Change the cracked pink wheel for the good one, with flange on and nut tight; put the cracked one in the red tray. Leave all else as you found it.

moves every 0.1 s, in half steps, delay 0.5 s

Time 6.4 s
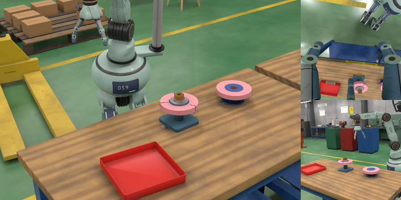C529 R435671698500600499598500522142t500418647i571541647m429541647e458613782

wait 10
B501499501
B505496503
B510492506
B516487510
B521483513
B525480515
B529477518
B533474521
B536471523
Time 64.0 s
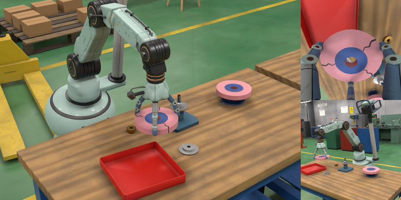C529 R500701576500600501510499600142t500421648i569540646m431540647e455629651

R487562467500508500500
R494550489
R498530499
R500512500
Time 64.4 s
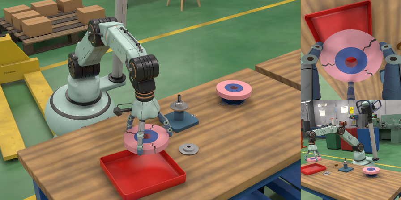C529 R492706555500600501526499597142t500421648i569540646m431540647e456642636

hold
hold
Rt499545503i439464496m560462496
hold
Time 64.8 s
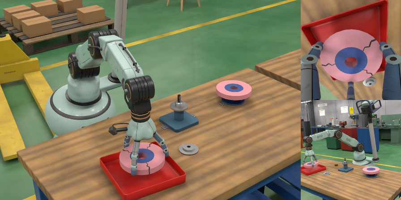C529 R489719548500600501531499595142t500421647i569540646m431540647e456651628

hold
R498502504
R496512505
R496524505
R497534501
R499534502
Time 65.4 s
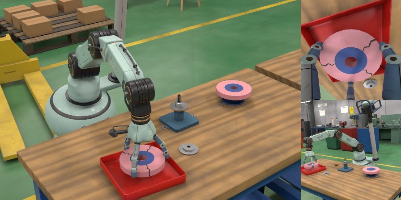C529 R489720548500600500531500595142t500420647i569540646m431539647e456651628

R500524500
R499516502
R499510502
R500504500
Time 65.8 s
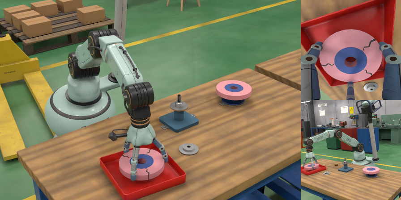C529 R488725549500600500531500595142t500420647i569540646m431539647e456650629

R500500500
R500500500500500500500t499546504i440464497
hold
Rt499543504i443466498m558465498
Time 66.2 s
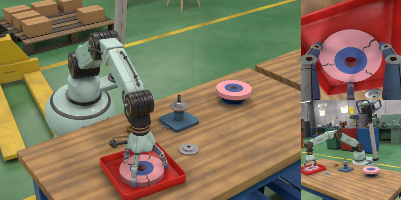C529 R488731549500600500531500595142t500420647i569540646m431539647e456652628

R500502500t499521505i472484506m528483506
Rt500499500i500501500m500500501
R499498502t500498500i502501500m498501500
R497492501t500497499i503502499m497502499
R498476499t500495498i505503498m496503497
R500456500i504503498m496504497
R503432504t500498498i503502498m498502498
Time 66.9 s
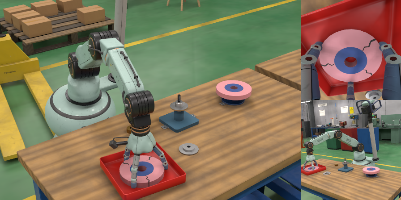C529 R488732549500600500531500595142t500419647i569539646m430539647e456652628

R504410506
R514404518500498500500
R529406536500494500500
R542426557500490500500
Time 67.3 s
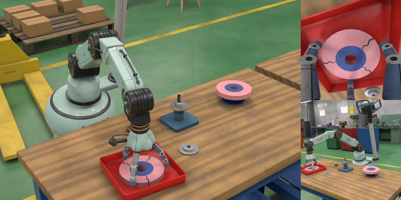C529 R488728549500600500531500595142t500414645i574542645m426542645e456651628

R554448574500486500500
R561470582502484501500
R566484586502482501500
R564494585500480500500
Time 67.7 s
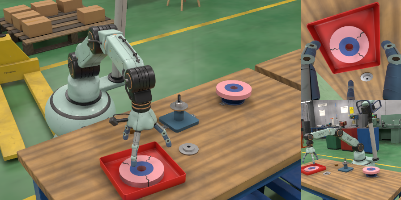C529 R491709552500600499530500595142t500413644i576544644m425543644e455647631

R565498588500478500500
R565500588502476501500
R566500589503476499500
R567500587501476498500
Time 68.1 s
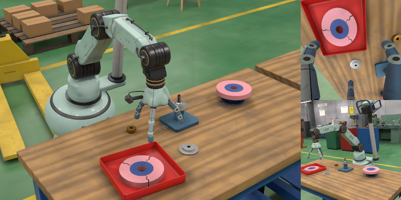C529 R503699568500600499519501598142t500413644i576544643m425543644e458637642

R564500585500474500500
R565500588500474500500
R566500586503474499500
R566500586503474499500
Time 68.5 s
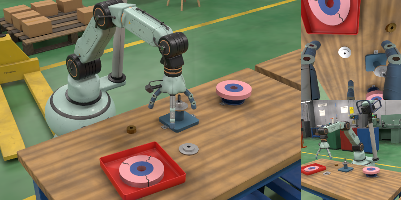C529 R517698588499600499502501600142t500413644i576544643m425543644e461630652

R564502585500474500500
R564502585500474500500
R566500589503474499500
R566500589503474499500
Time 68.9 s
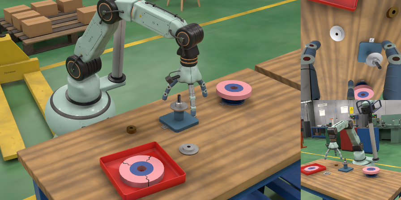C529 R532698607500600499483501598142t500413644i576544643m425543644e464627661

R566500586501476498500
R564500585501478498500
R566500586500478500500
R566500586500480500500
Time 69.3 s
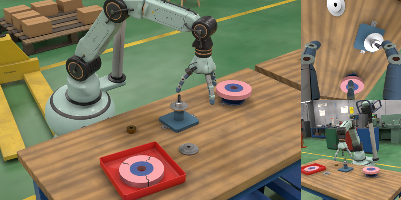C529 R547699626499600499463501593142t500413644i576544643m425543644e469628666

R566502589501480498500
R564508585503482499500
R564516585502484501500
R557530576500490500500
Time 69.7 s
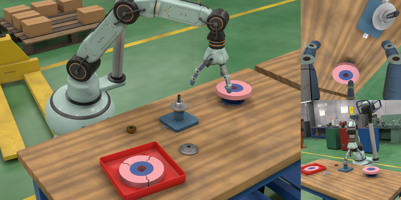C529 R561698645500600499447500585142t500413644i576544643m425543644e477631672

R546546562501494498500
R530550539501496498500
R513542515
R503526504
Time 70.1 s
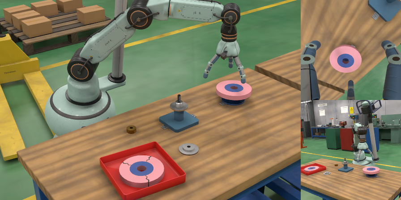C529 R576700664500600500435500576142t500413644i576544643m425543644e489639679

R500510500
hold
hold
R500502500t500499500m499501500
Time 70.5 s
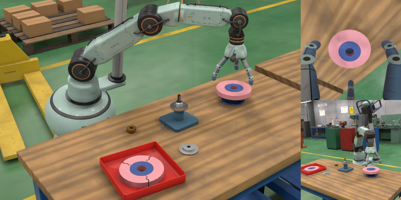C529 R584709676500600499431500573142t500413644i576544643m425543644e498648685

R501514498
R504528497
R504538497
R503542499
R500538500
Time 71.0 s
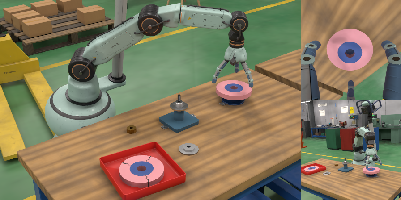C529 R584711676500600500431500573142t500413644i576544643m425543644e498648685

R500528500
R500514500
hold
hold
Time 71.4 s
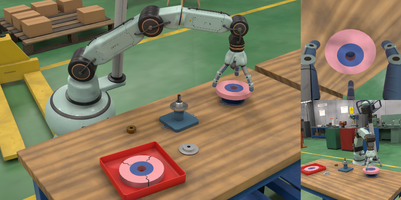C529 R585717675500600500431500573142t500412643i576544643m423544644e499649684

hold
Rt500506503i496498503m507496503
hold
Ri496497503
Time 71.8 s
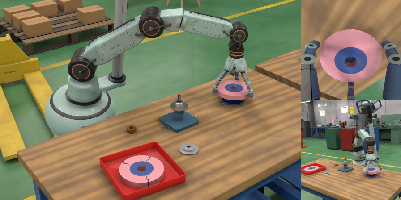C529 R585723675500600500431500573142t500412644i576544643m424544644e499650684

Rt500503501i494497501m499501499
Rt500497499i497498501m502499501
Rt500513504i478488507m524486507
Rt500531506i457475506m547473505
Rt500545504i438464498m562464497
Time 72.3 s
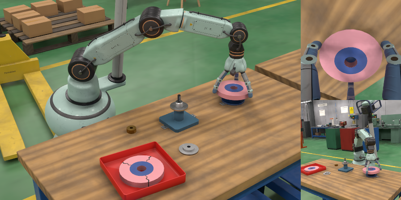C529 R585723675500600500432500573142t500416646i574543645m428542646e499650684

R501494498t500544504
R501480498503500499500
R501456498i439466498
R498432499
R489410495500504500500
R476400484500510500500
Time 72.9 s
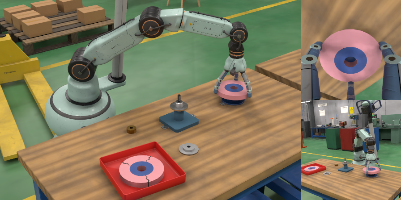C529 R585723676500600500432500573142t500419647i569539647m431540647e499650684

R457412469500514500500
R437440455500518500500
R423464444500520500500
R415482440500522500500
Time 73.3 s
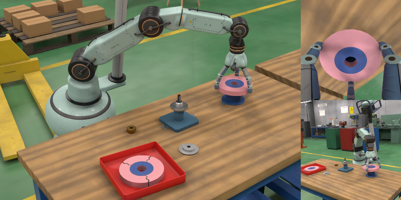C529 R585715675500600501432500573142t500420647i569539647m431540647e498649684

R415492440499522502500
R415496440499522502500
R415496440500522500500
R414496439500520500500
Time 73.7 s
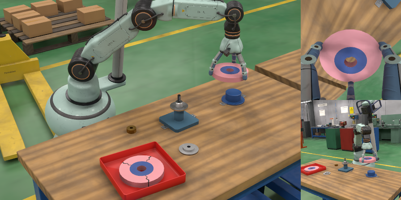C529 R577698669501600501439500580142t500420647i569539647m431540647e490639681

R415494440501518503500
R416496438501516503500
R418498439499510502500
R417502441
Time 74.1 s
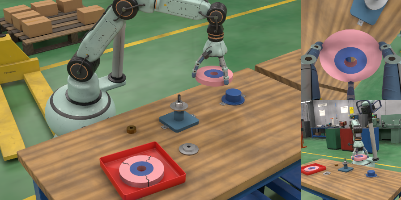C529 R558697656501600500454500589142t500420647i569539647m431540647e474627677

R430516452499502502500
R456538471
R480544486
R494536495
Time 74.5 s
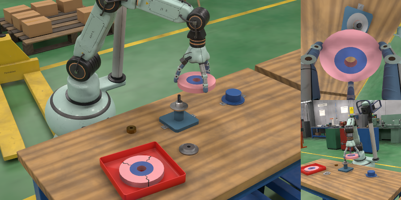C529 R539697643501600501467499594142t500420647i569539647m431540647e460620675

R500520500t500544504i439467498m561466497
hold
hold
R500496500
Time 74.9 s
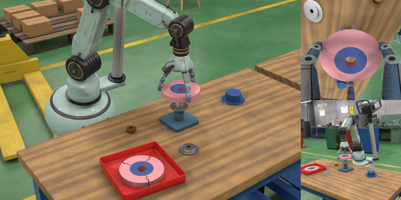C529 R525702632500600501469499595142t500420647i569539647m431539647e452617674

hold
hold
R498496504498500499500
R498500504
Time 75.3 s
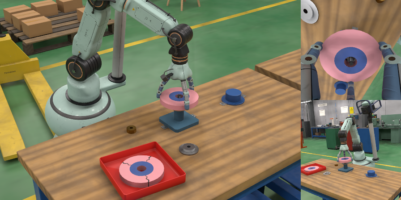C529 R524708632500600501469499595142t500420647i569540647m431540647e453617673

R499502502
R500506500
R500506500
R500506500
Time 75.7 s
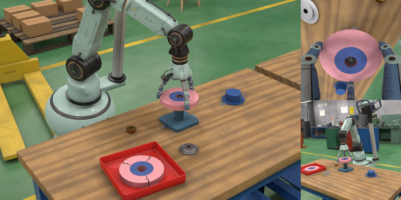C529 R524708632500600501469499595142t500420647i569540647m431540647e453617673

R498506499
R498506499
R499506502
R499506502
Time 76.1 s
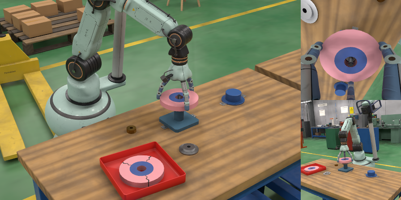C529 R524710632500600500469500595142t500420647i569540647m431540647e453617673

R500506500
R500502500
R500498500
Ri439468498
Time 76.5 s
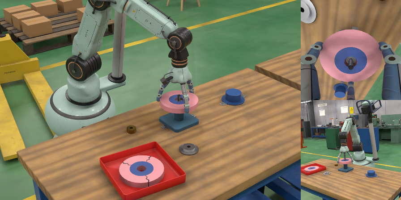C529 R524712632500600500469500595142t500420647i569540647m431540647e454618673

hold
hold
R500502500t500522505i468483506m532482506
R500500500t500499500i500500501m500500501
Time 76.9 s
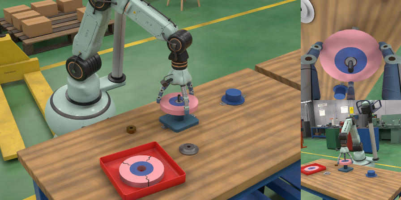C529 R524714632500600500469500595142t500420647i569540647m431540647e454618673

R500498500t500498500i502501500m498501500
R500494500t500496499i503502498m497502499
R498482499t500493497i505503496m495503497
R498470499t500494496i506503495m495503496
R500456500t500497498i504502498m497502498
R500448500
R499454502
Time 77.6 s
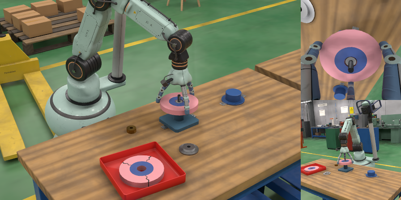C529 R524714632500600500469500595142t500417646i572542646m428542646e454618672

R499468502t500501500
R500484500
hold
hold
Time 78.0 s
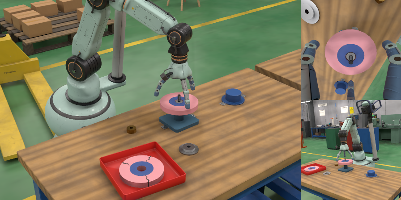C529 R524706632500600500469500595142t500411643i577544643m424544643e453617674

hold
hold
Rt500501500i499499500m501499500
Rt500502502i497498502m502498502
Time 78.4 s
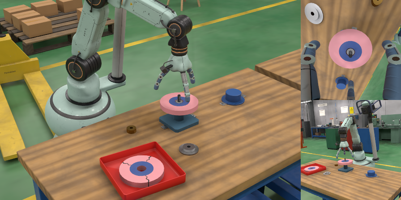C529 R524700632500600500469500595142t500412643i577544643m424544643e451616675

Rt500504503i496498503m504498503
Rt500505503i496498503m504498503
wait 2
Rm501499500
hold
R501500498t500506500i494497500m505497500
R503500484t500512500i489494500m510494500
